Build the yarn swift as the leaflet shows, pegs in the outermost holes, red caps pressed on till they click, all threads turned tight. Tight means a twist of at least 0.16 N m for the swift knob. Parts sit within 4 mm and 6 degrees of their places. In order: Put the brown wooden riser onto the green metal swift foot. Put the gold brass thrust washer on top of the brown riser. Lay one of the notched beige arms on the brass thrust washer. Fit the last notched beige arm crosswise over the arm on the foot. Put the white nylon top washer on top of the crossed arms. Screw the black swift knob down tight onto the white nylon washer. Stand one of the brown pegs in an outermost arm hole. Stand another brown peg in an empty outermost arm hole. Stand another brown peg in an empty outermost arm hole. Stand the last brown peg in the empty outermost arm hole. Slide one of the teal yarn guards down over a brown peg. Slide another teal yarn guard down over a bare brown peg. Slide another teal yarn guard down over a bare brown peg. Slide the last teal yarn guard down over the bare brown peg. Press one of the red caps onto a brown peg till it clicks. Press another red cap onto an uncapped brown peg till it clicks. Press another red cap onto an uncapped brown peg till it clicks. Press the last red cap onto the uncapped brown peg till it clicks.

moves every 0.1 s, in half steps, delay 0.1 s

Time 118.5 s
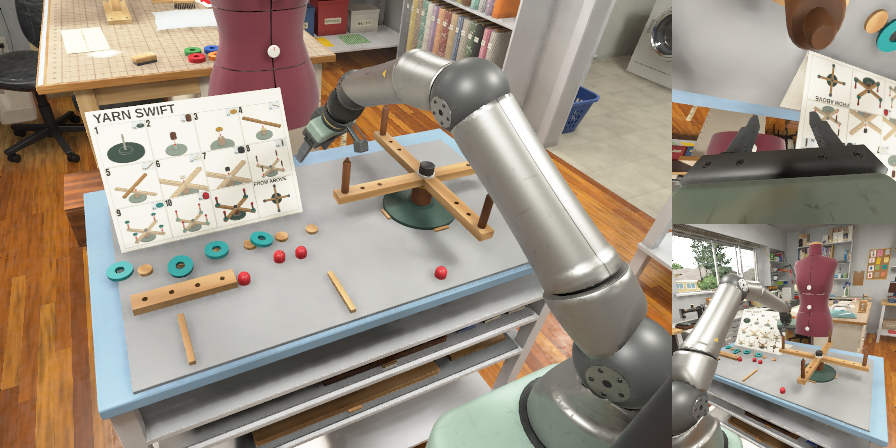C538 R488643494462585537433502426072e542561394

R417546410489494489500
R416544411489494489500e432534447
R416544411491494488500e435538448
R415544409491494488500e441542452
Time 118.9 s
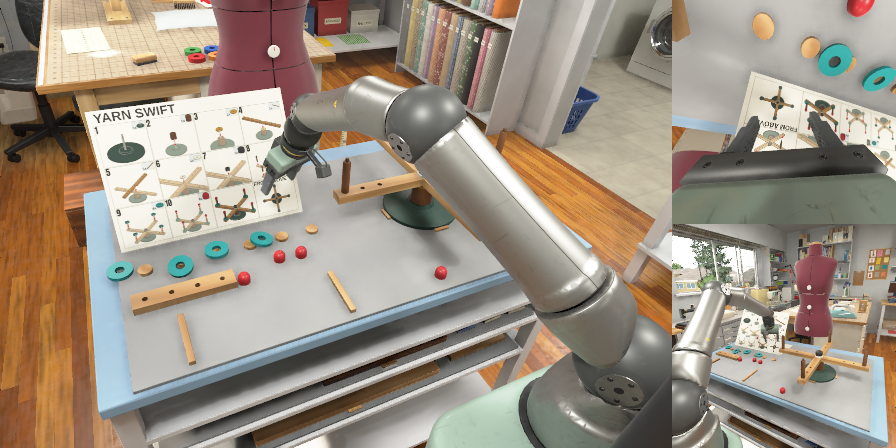C538 R469653474468591528436502423072e527567383

R418544412490494491500e443550454
R418544412490494491500
R421542415490494491500
R439534432493494492500e462550470
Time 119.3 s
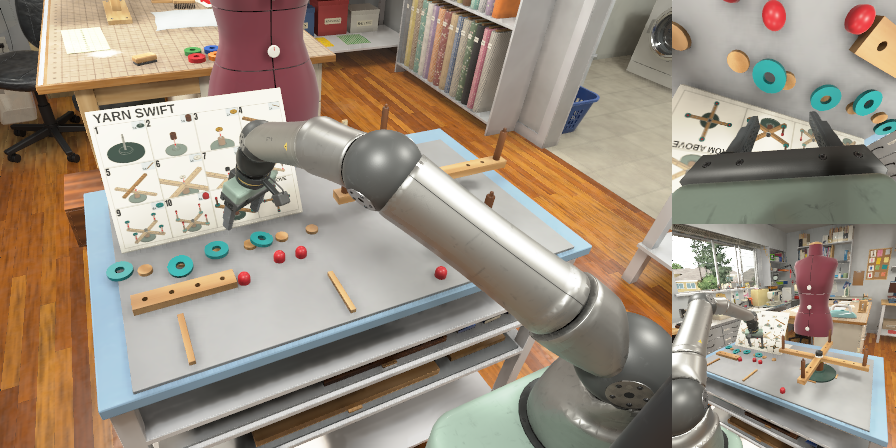C538 R450662454475595520440501420072e515577372

R456524453495496493500
R475512475
R493504494498500501500
hold
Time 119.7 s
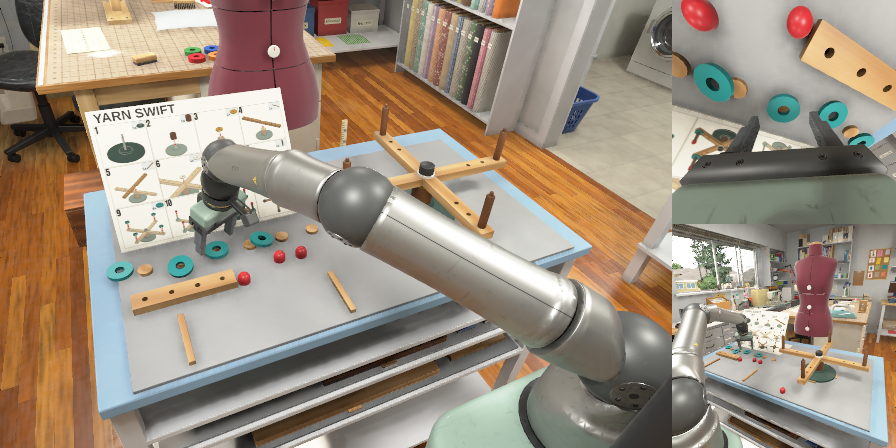C538 R440668443479597516442501418072e509586368

hold
R502514499
R503528501
R501528502
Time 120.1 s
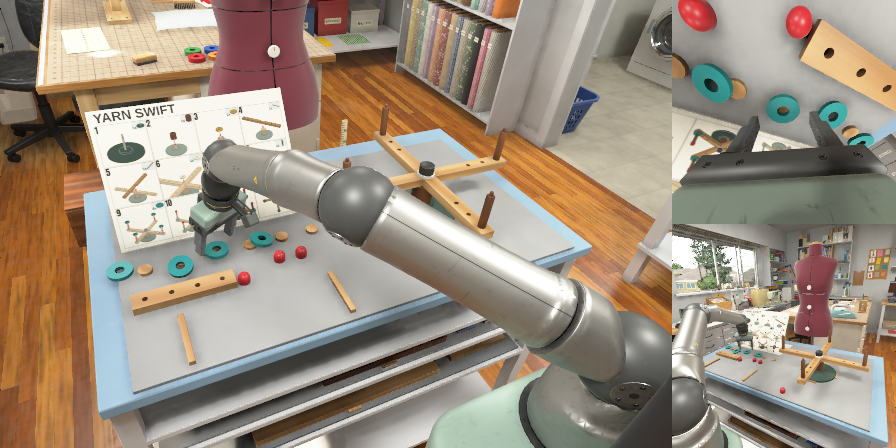C538 R440669443479597515442500418072e509586368

R501518502500502500460
R502506499500502500460
R500502500500500500460
R500500500500500500490
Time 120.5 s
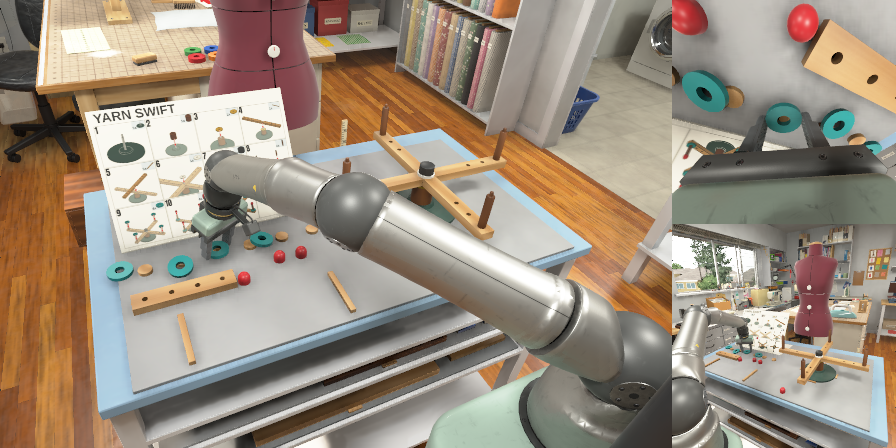C538 R441673443479597515442500419049e508588368

R500496500500500500490
R500478500500500500490
R500454500500502500500
R504430500500508500500
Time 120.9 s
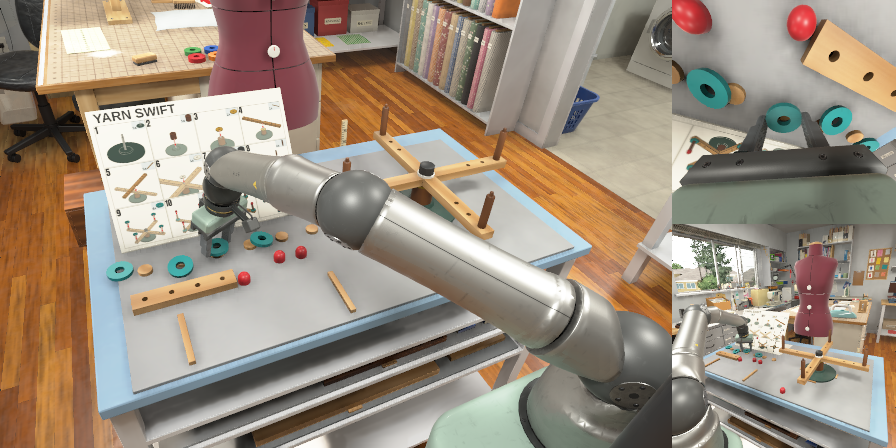C538 R441670443479597515442500419049e508587368

R510416505500512500500
R524400512500516500500e513460484
R540390519500518500500e518454485
R560396526499520498500
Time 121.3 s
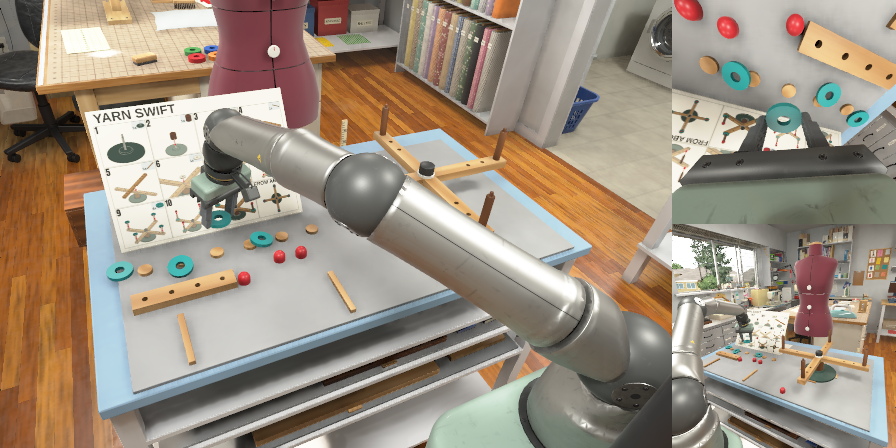C538 R446647445480596518432500426049e512576364

R579412536499520498500
R594434543500520500500e522458489
R606448545500520500500
R611466547499518498500
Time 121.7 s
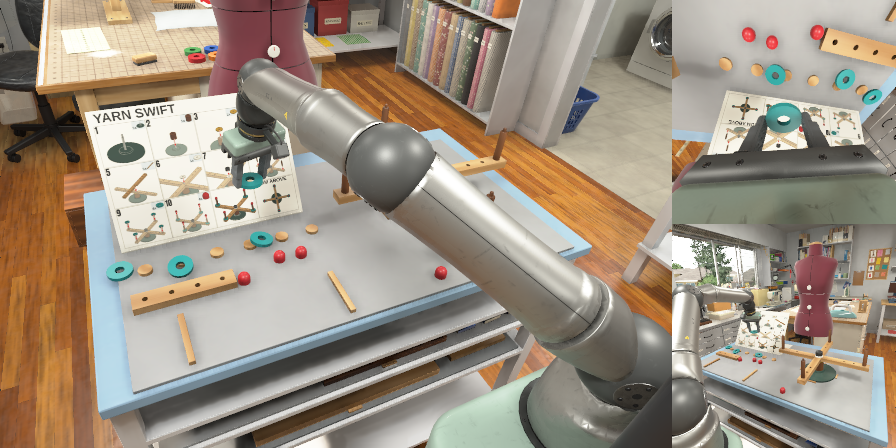C538 R463632453483596520423500436049e516568363

R615476552499516498500
R615482552500516500500
R615484552502516499500
R614486550502516499500
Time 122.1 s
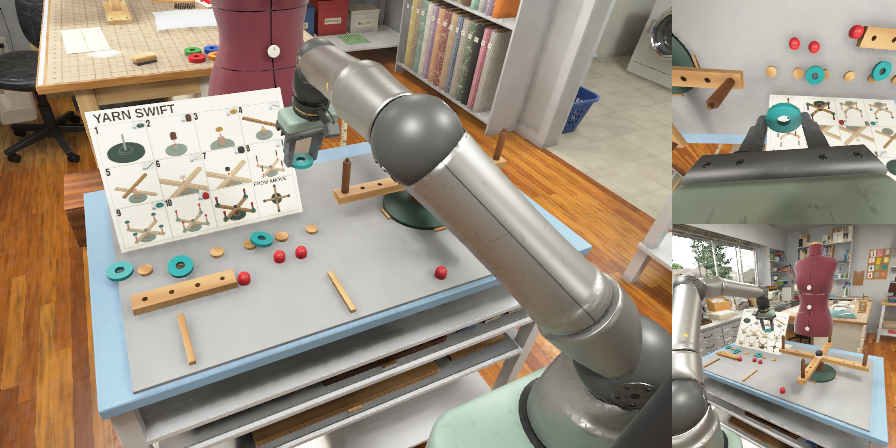C538 R489626464486597522415499447049e523560365

R616484549500516500500
R616484549499516498500
R617484551499516498500e534486538
R614486550500516500500e538486541
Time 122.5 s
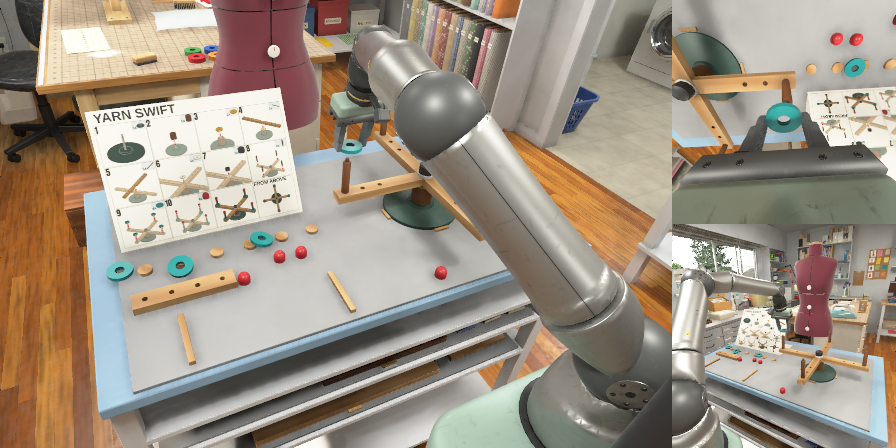C538 R514623475489597523409500458049e529556371

R615484552500516500500e536492544
R614484550500516500500
R614484550500516500500
R616484549502516499500
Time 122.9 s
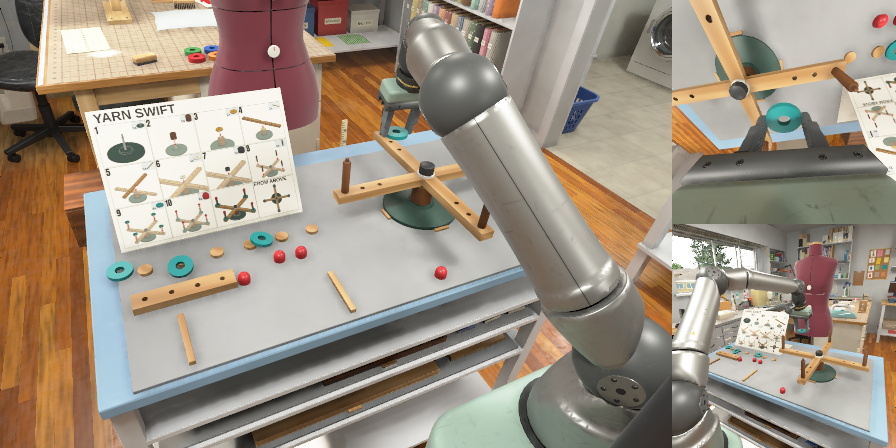C538 R540620486492597524405500469049e537554381

R617486551502516499500
R616484549500516500500
R617484551500516500500
R615486552500516500500
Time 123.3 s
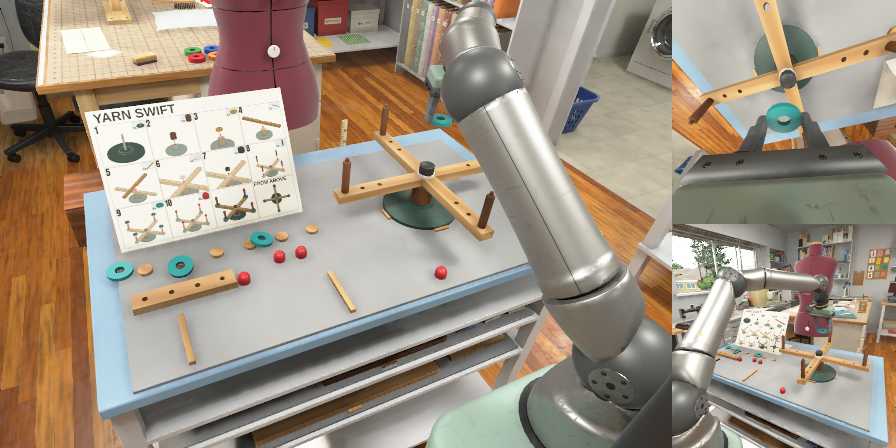C538 R566616497495597525402500481049e546556393

R614488550500516500500
R616496549502518499500
R616504549502518499500
R609524548500520500500
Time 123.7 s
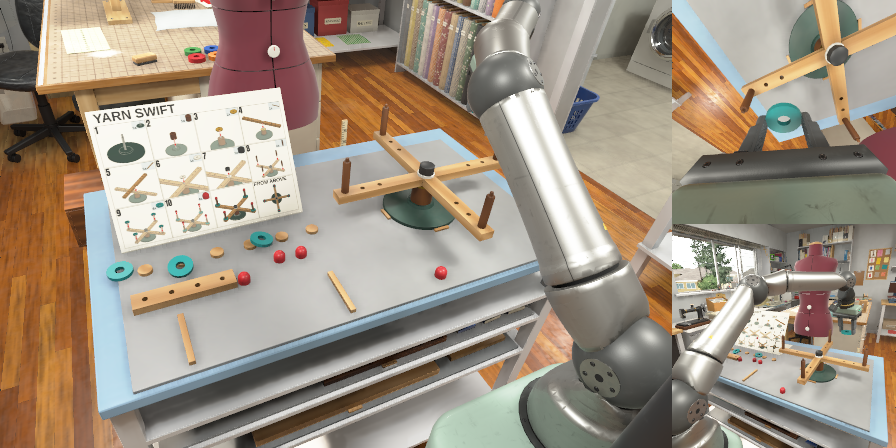C538 R592614508499597526400500494049e560562407

R596544542500520500500
R560554528502516499500
R529550512502512499500e510518513
R508530503
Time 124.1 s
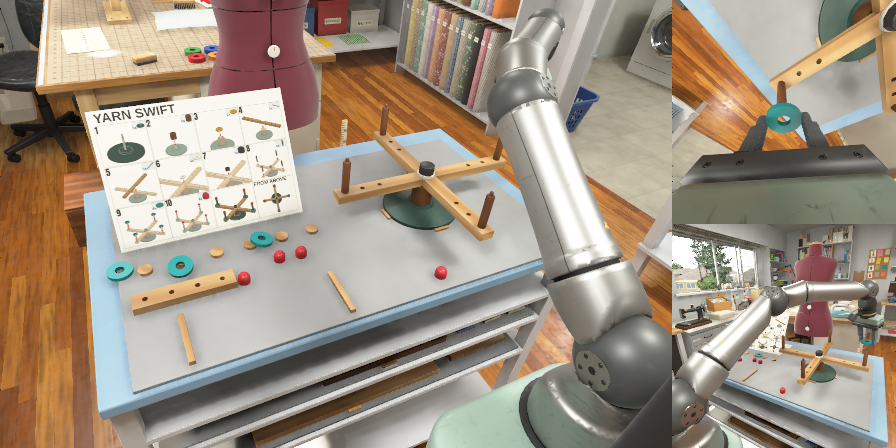C538 R610624516502597526400500508049e572571418

R502510499
hold
hold
hold
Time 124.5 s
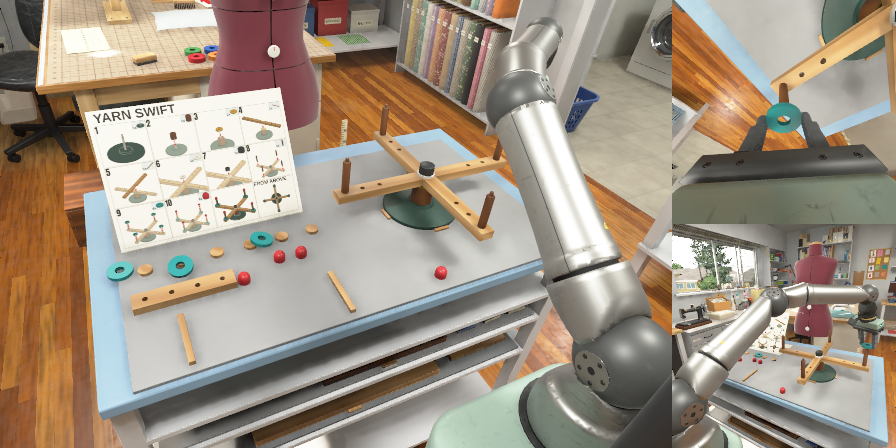C538 R611627516503597526400500509049e572572419

hold
R498510501
R497522499499500503500
R497528499
R500528500
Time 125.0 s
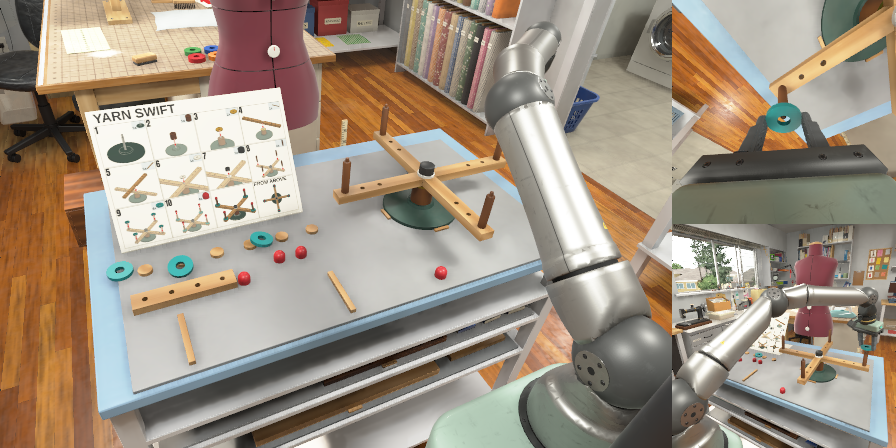C538 R610630516502597526400499509049e571572419

R500536500
R500546500
R502550499
R502550499
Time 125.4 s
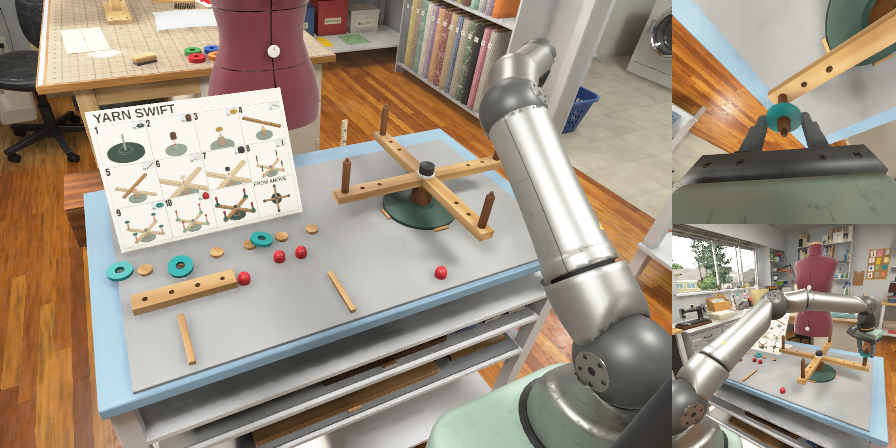C538 R610638516501597525400499509049e570575420

R500550500
R500544500
R500532500
R500520500
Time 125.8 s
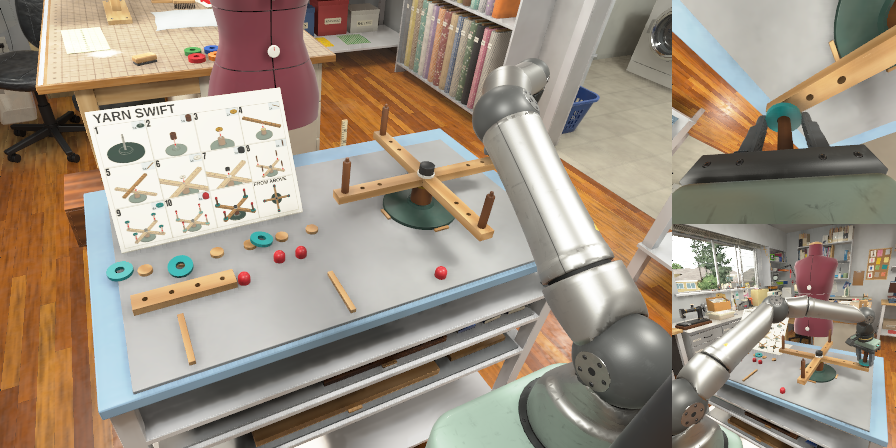C538 R610649516501597526400499509049e569579422

hold
hold
R500500500
hold
R500500500500500500519
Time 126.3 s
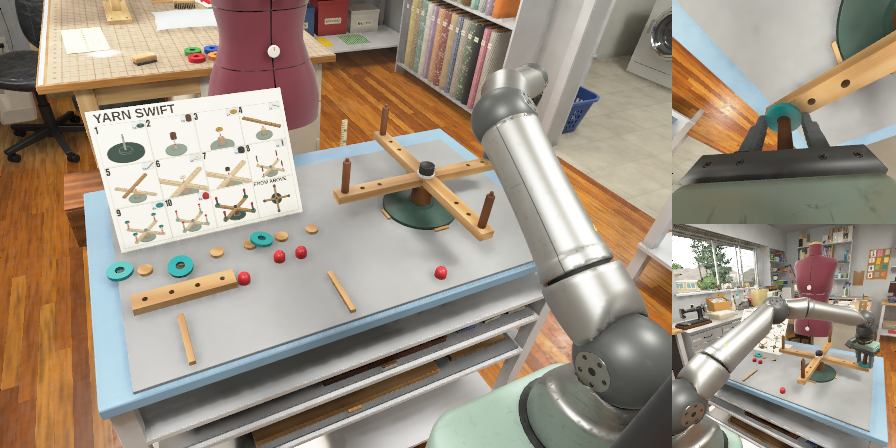C538 R610651516501597526400499509049e568580422

hold
hold
hold
R500496500
R500476500500498500500
